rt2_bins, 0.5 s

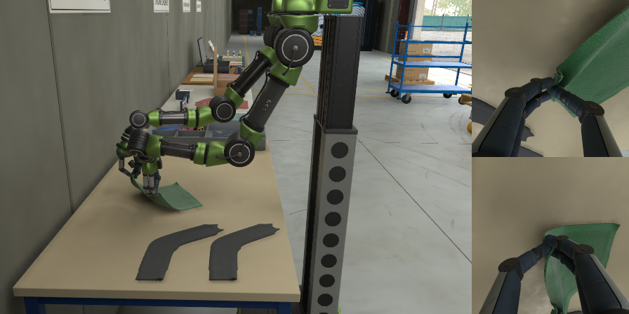R 685 -50 908, -11 -9 -99, -81 -57 14, 0, tips 0 -7 144, 12 0 146, -12 5 147. L 564 124 908, -4 -8 -100, -22 -97 9, 0, tips 0 9 144, 12 -3 147, -12 -3 146. Base. Camera 251 1595 1556, 0 -95 -32, -100 -1 2

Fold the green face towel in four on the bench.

0 108 120 130 137 115 125 255 128 128 128 128 128 128 128 128 128 110 122 130 137 118 125 255 128 128 128 128 128 128 128 128 128 128 128 128
